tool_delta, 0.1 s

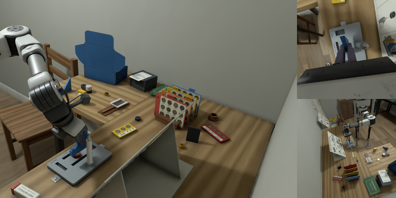R -183 506 617, 25 90 37, 83 0 -56, 9. Base. Camera 606, 4 48 88, 100 -9 0

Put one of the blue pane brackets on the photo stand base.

R491500518500500500491 B500500500
